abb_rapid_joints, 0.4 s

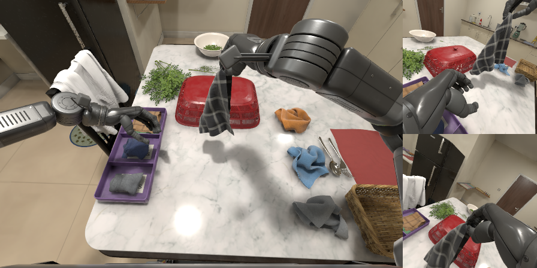R joints 76 38 -56 129 40 -85 67, 466 -62 378, 35 24 -90, 90 18 40, 0, tips 16 49 120, 22 59 125, 4 55 124, -13 53 122, -28 55 109. L joints 77 65 -95 103 140 -38 -13, 408 157 194, -41 -65 -64, -85 53 0, 36, tips 15 -21 124, 21 -72 126, 4 -72 125, -13 -72 122, -27 -75 109. Torso joints 318. Base. Head 0 52. Camera 78 1 640, 60 0 -80, 0 -100 0
T_ROB_R: MoveAbsJ [75.7,38.5,-56.5,129.0,40.5,-84.9,66.7], vmax, fine, tool0;
T_ROB_R: g_MoveTo 0.0;
T_ROB_R: Set_thumb [15.7,49.3,120.2];
T_ROB_R: Set_index [21.7,59.1,125.0];
T_ROB_R: Set_middle [3.6,54.6,123.6];
T_ROB_R: Set_ring [-12.5,53.2,121.5];
T_ROB_R: Set_little [-28.0,55.1,109.3];
T_ROB_L: MoveAbsJ [77.1,65.3,-95.2,102.5,140.2,-38.3,-13.3], vmax, fine, tool0;
T_ROB_L: g_MoveTo 35.8;
T_ROB_L: Set_thumb [15.0,-21.2,124.2];
T_ROB_L: Set_index [21.4,-72.0,125.5];
T_ROB_L: Set_middle [3.9,-72.0,125.3];
T_ROB_L: Set_ring [-12.5,-72.4,121.6];
T_ROB_L: Set_little [-27.3,-74.8,109.4];
Set_torso [317.5];
Set_base [0.0,0.0,0.0];
Set_head [0.0,51.9];

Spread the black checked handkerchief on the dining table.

T_ROB_R: MoveAbsJ [75.8,38.6,-56.4,129.6,40.5,-85.3,66.9], vmax, fine, tool0;
T_ROB_R: Set_thumb [18.6,68.0,109.8];
T_ROB_R: Set_index [20.1,42.1,118.0];
T_ROB_R: Set_middle [4.6,49.8,121.6];
T_ROB_R: Set_ring [-12.5,53.6,121.6];
T_ROB_R: Set_little [-27.9,55.6,109.3];
T_ROB_L: MoveAbsJ [77.2,65.8,-95.3,103.2,140.0,-38.0,-13.2], vmax, fine, tool0;
T_ROB_L: g_MoveTo 35.5;
T_ROB_L: Set_thumb [15.2,-21.9,124.4];
T_ROB_L: Set_index [21.4,-72.1,125.5];
T_ROB_L: Set_middle [3.9,-71.6,125.3];
T_ROB_L: Set_ring [-12.5,-72.5,121.5];
T_ROB_L: Set_little [-27.0,-74.2,109.4];
Set_base [-8.4,-0.1,0.0];
Set_head [-0.1,51.8];
